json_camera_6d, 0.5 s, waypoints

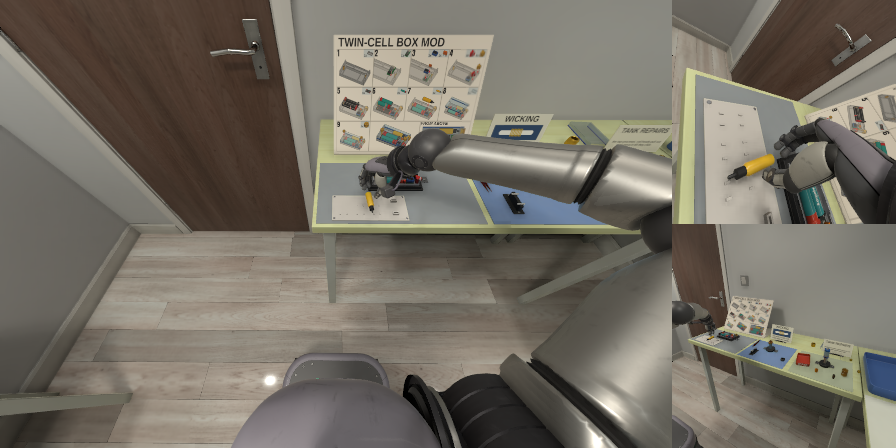R 90 -87 569, -1 56 83, -60 -67 44, 26, tips 13 20 105, 20 59 106, 5 59 106, -8 34 55. Base. Camera 456, 0 -58 -82
{"arm": {"position": [0.090, -0.087, 0.569], "rotation": [-0.801, 0.492, -0.342, -0.599, -0.668, 0.441], "gripper": 0.026, "thumb": [0.013, 0.020, 0.105], "index": [0.020, 0.059, 0.106], "middle": [0.005, 0.059, 0.106], "ring": [-0.008, 0.034, 0.055]}, "base": [0.000, 0.000, 0.000]}

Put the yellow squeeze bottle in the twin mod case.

{"arm": {"position": [0.090, -0.082, 0.565], "rotation": [-0.996, -0.074, 0.054, 0.091, -0.831, 0.549], "gripper": 0.025, "thumb": [0.012, 0.021, 0.105], "index": [0.020, 0.059, 0.106], "middle": [0.005, 0.059, 0.106], "ring": [-0.008, 0.034, 0.055]}, "base": [0.000, 0.000, 0.000]}
